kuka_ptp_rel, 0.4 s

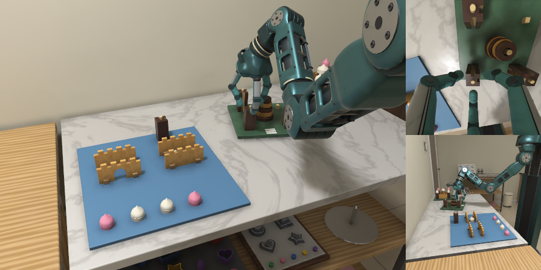R joints 33 40 87 35 -102 134, 545 -225 93, 1 -1 -100, -88 -48 -1, 45, tips 0 -31 153, 27 15 153, -27 15 153. Torso joints 550. Base. Camera -66 398 514, 69 -51 -52, -60 -80 0

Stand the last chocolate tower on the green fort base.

PTP_REL {A1 -3.00, A2 2.73, A3 -1.40, A4 1.26, A5 -2.03, A6 -0.77}
GRIP(44.7)
